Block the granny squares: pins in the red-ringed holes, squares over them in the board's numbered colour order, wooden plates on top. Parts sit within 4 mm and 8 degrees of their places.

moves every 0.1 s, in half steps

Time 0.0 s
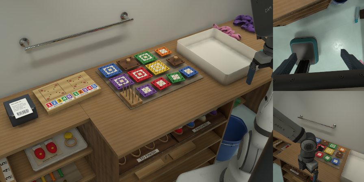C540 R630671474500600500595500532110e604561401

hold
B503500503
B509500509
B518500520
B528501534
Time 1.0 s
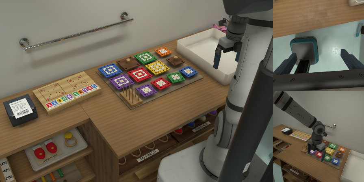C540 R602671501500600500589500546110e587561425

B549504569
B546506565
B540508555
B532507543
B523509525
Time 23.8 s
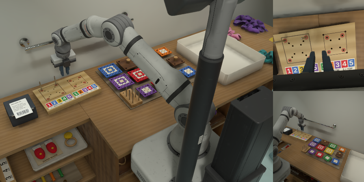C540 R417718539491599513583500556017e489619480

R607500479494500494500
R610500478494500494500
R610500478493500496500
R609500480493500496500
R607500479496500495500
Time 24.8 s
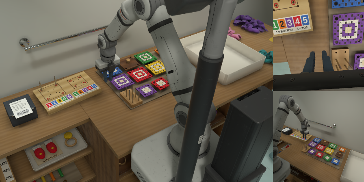C540 R473718527497600503583500556017e517593475

R603500481
R595502483495500497500
R567510487
R535520493498500496500
R514518497
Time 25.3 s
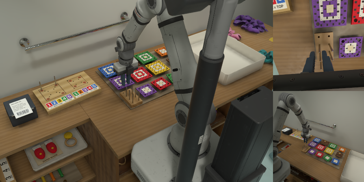C540 R493720523500600500583500556017e525588475

hold
hold
hold
R499510502
R499522502
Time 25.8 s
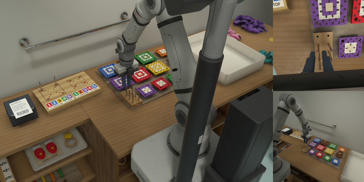C540 R494722523500600500583500556017e525589475

R500532500
R500536500
R500534500
R500528500
R500516500
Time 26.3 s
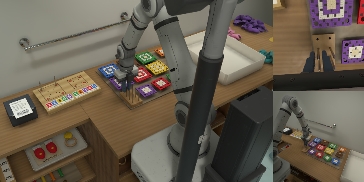C540 R494729523500600500583500556017e522594480

hold
hold
R500500500500500500483
hold
hold
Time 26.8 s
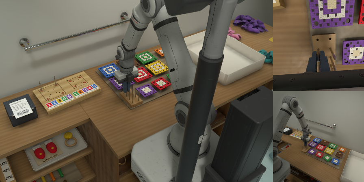C540 R494731523500600500583500556006e521594481

R500500500
hold
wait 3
R500482500
R500462500
R501436498
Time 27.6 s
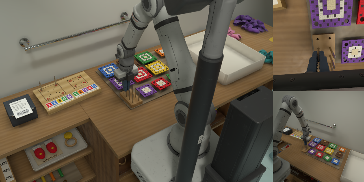C540 R494727523500600500583500556005e523592479

R498422499
R482410498
R458412495
R425440492
R400476490
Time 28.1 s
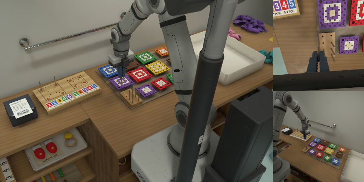C540 R486707522500600500583500556005e526585468

R387498489
R384500487
R385500485
R385500488
R385500488
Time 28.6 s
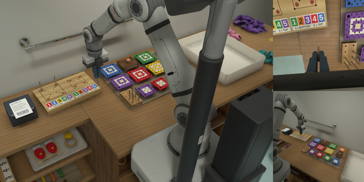C540 R456707520501600500583499556005e510593469

R385500488
R386500487
R386502487
R386506487
R387514489
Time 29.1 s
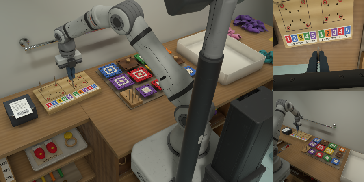C540 R426707517501600500583499556005e494606470

R390528489
R394540489
R401548489
R414552492
R442550495
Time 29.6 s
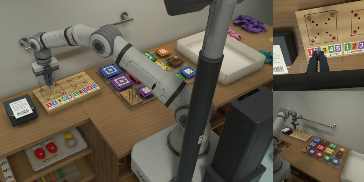C540 R400718514501600499583499556005e476631471

R473542498
R493524500
hold
hold
hold
hold
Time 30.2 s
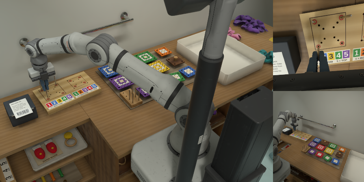C540 R396724514501600500583500556005e474637472

hold
R501512498
R501524498
R501532498
R500530500
R500532500
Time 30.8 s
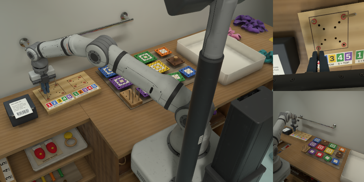C540 R396728514500600500583500556005e473640472

R500534500
R500526500
hold
hold
R501508498498500499512
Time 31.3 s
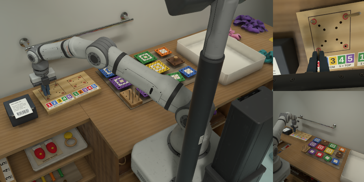C540 R396731514500600500583500556005e473641472

R501500498
hold
R500498500
hold
hold
